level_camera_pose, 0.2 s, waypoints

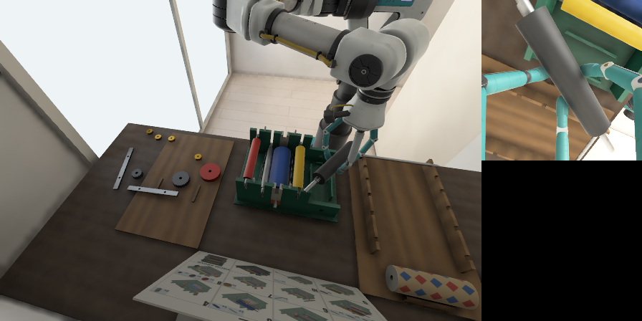R 245 465 361, 0 100 -3, 30 3 95, 41, tips 0 -24 199, 26 17 203, -22 13 199. Base. Camera 644, -3 77 63, 100 4 0
R561616340500600497530503595041t500500500i500500500m500500500 B500500500

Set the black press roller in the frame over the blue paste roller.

R543616351499600497493503600026t500505499i487491497m506499499
